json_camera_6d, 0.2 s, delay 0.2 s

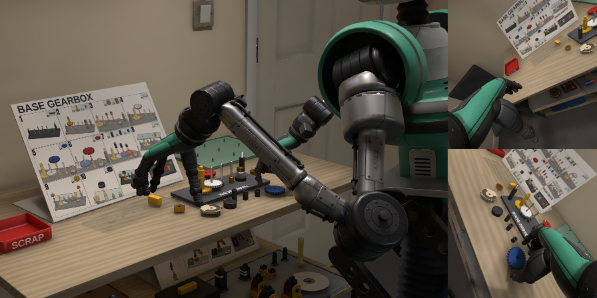R 134 87 1652, 0 96 28, -97 -7 23, 41, tips 15 8 125, 15 86 125, 6 43 75, -10 40 66, -21 39 59. L -94 84 1168, 0 96 28, 80 16 -57, 96, tips 15 12 123, 21 -106 124, 4 -106 125, -13 -107 122, -28 -104 102. Base. Camera 580, 0 -96 -28
{"right": {"position": [0.134, 0.087, 1.652], "rotation": [-0.241, 0.270, -0.932, -0.971, -0.067, 0.231], "gripper": 0.041, "thumb": [0.015, 0.008, 0.125], "index": [0.015, 0.086, 0.125], "middle": [0.006, 0.043, 0.075], "ring": [-0.010, 0.040, 0.066], "little": [-0.021, 0.039, 0.059]}, "left": {"position": [-0.094, 0.084, 1.168], "rotation": [0.594, -0.226, 0.772, 0.805, 0.163, -0.571], "gripper": 0.096, "thumb": [0.015, 0.012, 0.123], "index": [0.021, -0.106, 0.124], "middle": [0.004, -0.106, 0.125], "ring": [-0.013, -0.107, 0.122], "little": [-0.028, -0.104, 0.102]}, "base": [0.000, 0.000, 0.000]}

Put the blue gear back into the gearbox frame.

{"right": {"position": [0.135, 0.104, 1.658], "rotation": [-0.241, 0.266, -0.933, -0.970, -0.066, 0.232], "gripper": 0.041, "thumb": [0.015, 0.009, 0.125], "index": [0.015, 0.086, 0.125], "middle": [0.006, 0.043, 0.075], "ring": [-0.010, 0.040, 0.066], "little": [-0.021, 0.039, 0.059]}, "left": {"position": [-0.094, 0.084, 1.168], "rotation": [0.594, -0.226, 0.772, 0.805, 0.163, -0.571], "gripper": 0.096, "thumb": [0.015, 0.012, 0.123], "index": [0.021, -0.106, 0.124], "middle": [0.004, -0.106, 0.125], "ring": [-0.013, -0.107, 0.122], "little": [-0.028, -0.104, 0.102]}, "base": [0.000, 0.000, 0.000]}
